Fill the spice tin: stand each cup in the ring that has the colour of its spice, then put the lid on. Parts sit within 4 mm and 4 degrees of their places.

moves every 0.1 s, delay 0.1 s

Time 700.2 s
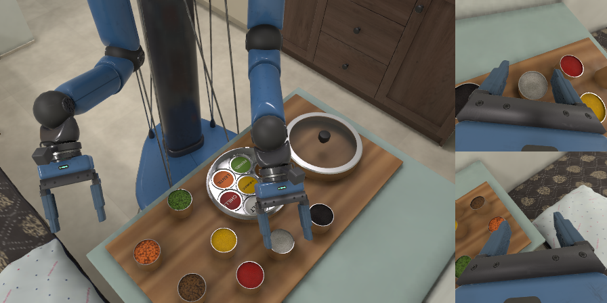C553 R427675336522559422404500472078e431666455 L532691335518558420402501478070e523659461

L500500500
hold
hold
hold
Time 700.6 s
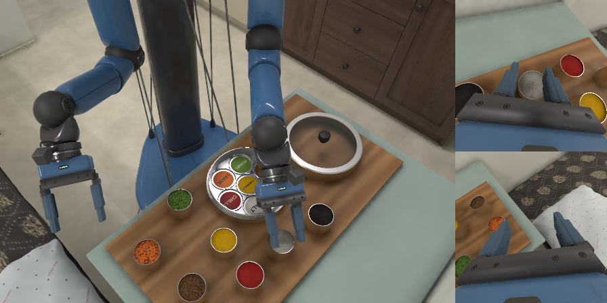C553 R427675336522559422404500472078e431666455 L532691334518558420402501478045e523659461

hold
L500492500
L500484501500500500533
L499478504
L499478507
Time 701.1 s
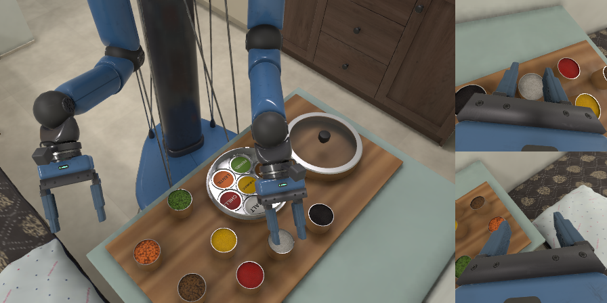C553 R427675336522559422404500472078e431666455 L532686335518558420402500478045e523659461

L499489508
L499501506
L499504503
hold
